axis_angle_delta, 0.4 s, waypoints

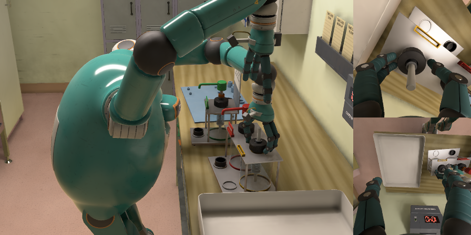R 342 -352 449, 0 0 -100, 0 100 0, 126, tips 0 -75 146, 12 74 147, -12 74 147. L 427 -145 165, 0 -1 -100, -53 85 -1, 64, tips 0 41 145, 12 -40 146, -12 -40 146. Base. Camera 1 -1374 868, 12 89 -43, 99 -13 0

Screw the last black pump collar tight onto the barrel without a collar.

right position: 0.0 0.0 0.0
left position: 0.0 -0.1 0.0; rotation: 0.00 0.01 1.00 45.3; gripper: 6.4; thumb: 0.0 0.0 0.0; index: 0.0 0.0 0.0; middle: 0.0 0.0 0.0
base: 0.0 0.0 0.0
